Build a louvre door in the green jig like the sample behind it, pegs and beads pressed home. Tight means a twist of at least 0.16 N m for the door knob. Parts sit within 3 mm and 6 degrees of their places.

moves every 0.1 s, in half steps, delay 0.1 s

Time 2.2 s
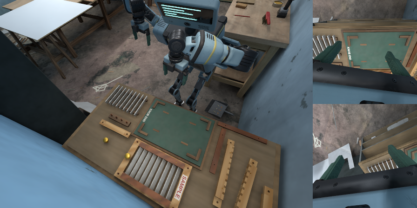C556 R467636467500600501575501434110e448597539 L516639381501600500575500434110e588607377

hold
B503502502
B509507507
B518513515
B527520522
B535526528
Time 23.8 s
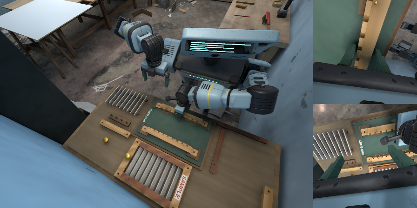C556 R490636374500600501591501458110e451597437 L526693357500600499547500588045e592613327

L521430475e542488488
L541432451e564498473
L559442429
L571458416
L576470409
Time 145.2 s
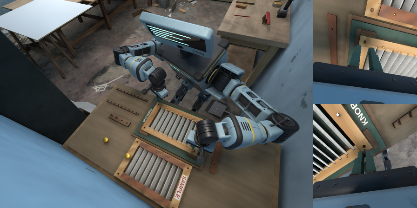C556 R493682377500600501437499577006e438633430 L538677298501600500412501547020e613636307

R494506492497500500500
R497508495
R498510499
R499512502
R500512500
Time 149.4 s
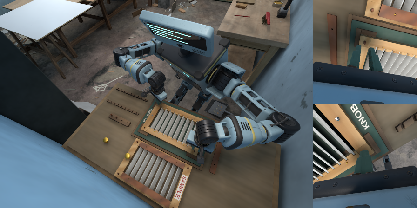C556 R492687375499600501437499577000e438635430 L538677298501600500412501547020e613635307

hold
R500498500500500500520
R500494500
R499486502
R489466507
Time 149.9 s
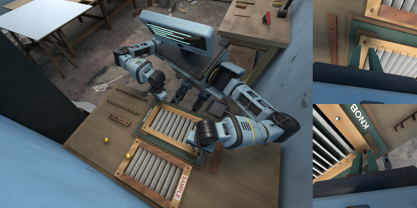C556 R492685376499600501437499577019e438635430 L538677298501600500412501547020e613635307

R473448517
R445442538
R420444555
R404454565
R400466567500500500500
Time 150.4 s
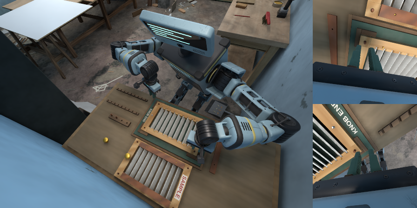C556 R480673383499600501437499577020e432630441 L538677298501600500412501547020e613635307

R398474569e466498607
R397480570e476486613
R396486572e483494611
R397492570e488510602
R394498571e493520593
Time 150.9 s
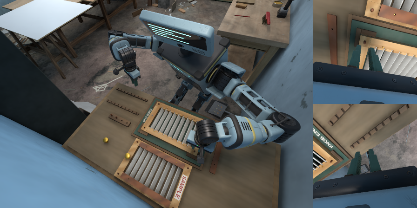C556 R452666402500600500437500577020e423629471 L538677298501600500412501547020e613635307

R394498571
R397506570
R402514567
R422522552
R448524534
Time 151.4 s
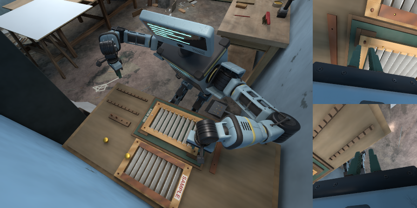C556 R424667420500600501437500577020e422635493 L538677298501600500412501547020e613635307

R476516516
hold
R501500498
hold
hold
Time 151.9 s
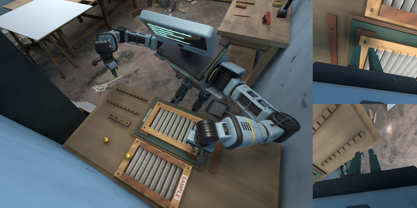C556 R417670425500600501437499577020e423638498 L538677298501600500412501547020e613635307

hold
R501500498
hold
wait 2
B500500503
B500498512
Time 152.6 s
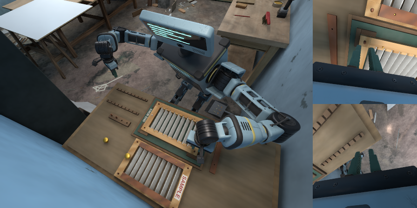C556 R417670425500600501437499577020e423638498 L538677298501600500411501547020e613635307

B500496524
B500494537
B500492548
B500491558
B500490565
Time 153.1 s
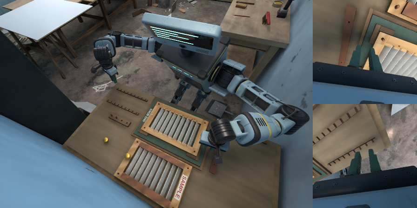C556 R419670409500600501427499569020e416638485 L555677299501600500406501535020e626635315

B500489571
B500488574
R500500500 B500487576
B501487575
B501488572
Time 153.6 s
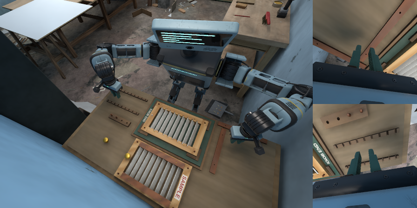C556 R430670376500600501411499546020e406638450 L591677308501600500400501508020e653635342

B500490567
B500491560
B500492551
B500493540
L498500499500500500500 B500495528
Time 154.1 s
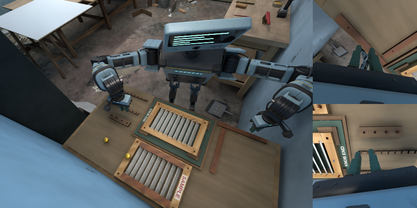C556 R445670352499600501403499525020e405638416 L617677322501600501401501485020e671635372

L500500500 B500498516
hold
hold
hold
hold
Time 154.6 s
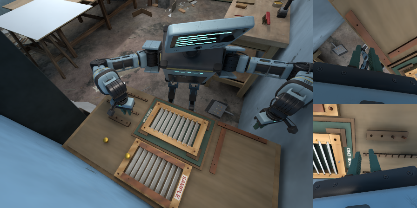C556 R448670348499600501402499521020e407638409 L622677325500600500402500481020e674635379

hold
hold
R478504508e493514512 Le498508499
R452508514
R427518522
R413530526
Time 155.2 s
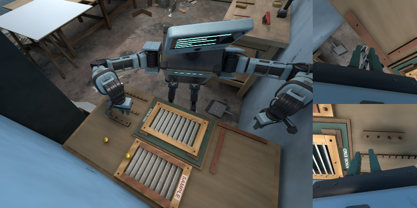C556 R443671350499600501402499521020e405641412 L622677325501600501402501481020e674637379

R416556526
R431568520
R458566512
R482552506
R494528501
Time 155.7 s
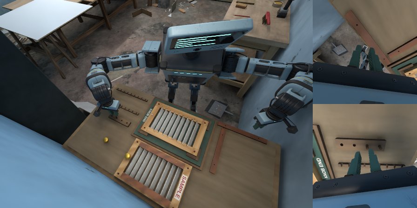C556 R424685355500600501402500521020e400647426 L621677325501600500402501481020e674636379

hold
R500500500
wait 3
R500500500
hold
hold
R499512502
R499524502
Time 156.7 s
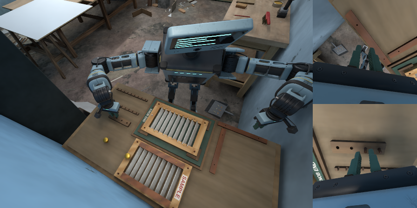C556 R423688356500600501402499521020e399649427 L621677325501600501402501481020e674636379

R497526503
R499522502
hold
R500504500
hold
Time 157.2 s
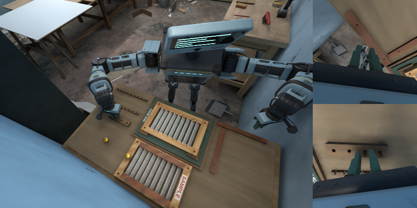C556 R423694356500600501402499521020e399650428 L621677325501600501402501481020e674636379

hold
R500500500500500500480
hold
hold
hold
R500496500
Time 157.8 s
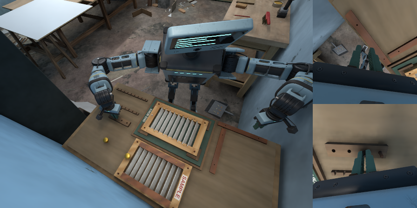C556 R423694356500600501402499521006e399650428 L621677325501600501402501481020e674636379

R500478500
R503458500e499484494
R523446498e504480483
R546442494e510478469
R577448489e513480453
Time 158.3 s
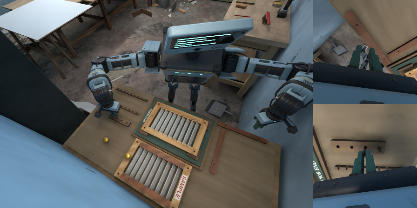C556 R425686356500600501402500521006e399647427 L621677325501600500402501481020e674636379

R601458488e519480440
R612468487e523478436
R615474487e531474429
R618482487e536476426
R618486487e542476425
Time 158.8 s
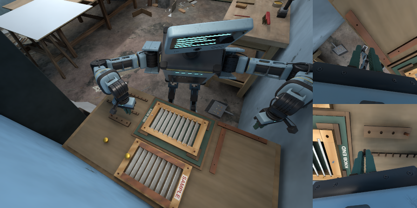C556 R451675353499600500402499521006e405641411 L621677325501600500402501481020e674636379

R618488487
R617492488
R617494485
R619496485
R618496487e578476432
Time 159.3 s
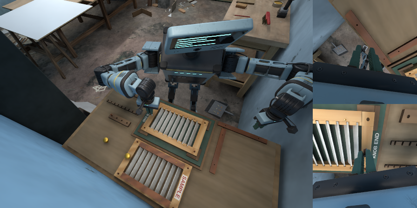C556 R483672350499600500402499521006e420635389 L621677325501600501402501481020e674636379

R617498488
R615502487
R617506485
R617506485
R618508487
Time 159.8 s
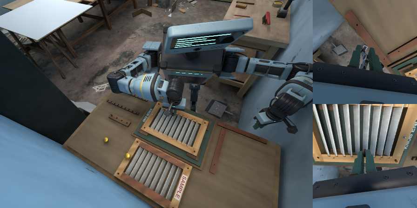C556 R515672346499600501402499521006e444631372 L621677325501600501402501481020e674636379

R615512487
R615516487
R612520487
R606526489
R580532491
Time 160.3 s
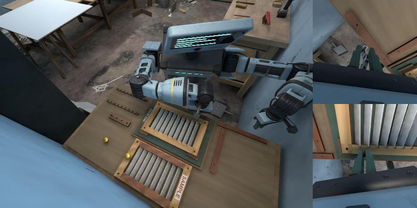C556 R547676343499600501402499521006e474631364 L621677325501600501402501481020e674636379

R550532493
R522520495
hold
hold
hold
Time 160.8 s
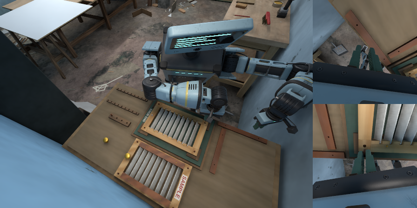C556 R560682342499600500402499521006e486634363 L621677325501600501402501481020e674636379

R498500499
R498502496
R496504492
R498506490
R498508493
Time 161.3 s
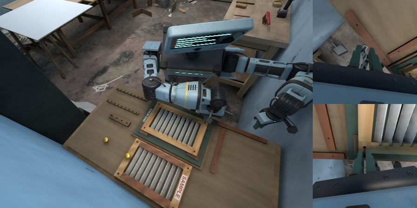C556 R559683341499600500402499521006e486634363 L621677325501600501402501481020e674636379

R498510496
R498510499
R500510500
R502510501
R502510501
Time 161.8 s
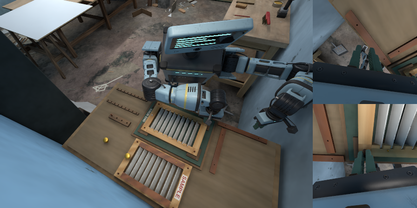C556 R559685340499600500402499521006e486635362 L621677325501600501402501481020e674636379

R500512503
R499510502
R500510500
R501510498
R501508498
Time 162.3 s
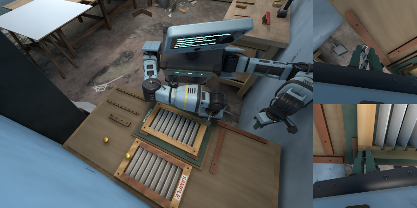C556 R559688340499600500402499521006e485637362 L621677325501600501402501481020e674636379

R498504499
hold
hold
R500500500500500500510
R500500500500500500508
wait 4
